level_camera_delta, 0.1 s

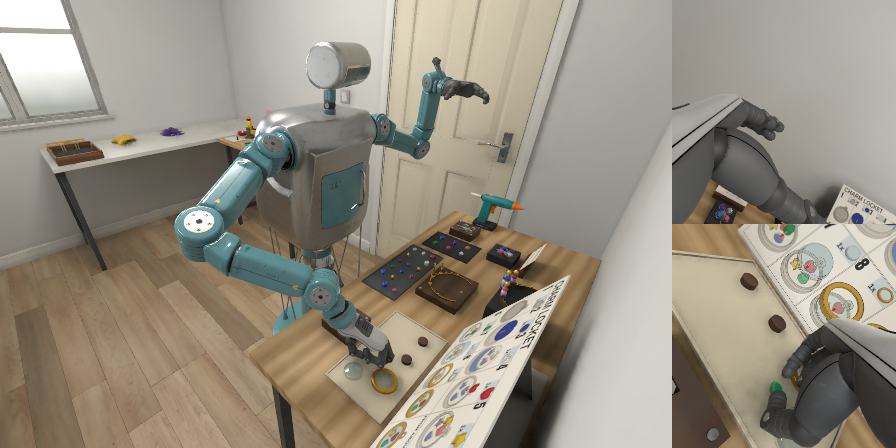R 77 629 471, 0 100 0, 92 0 -39, 8, tips 18 30 107, 18 64 108, 6 44 74. L 419 139 1077, -26 24 -94, -96 2 27, 96, tips 15 12 123, 21 -106 124, 4 -106 125. Base. Camera 636, 0 49 87, 100 0 0

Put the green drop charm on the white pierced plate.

R500504500500500500501t500500500i500500500m500500500 L500500500
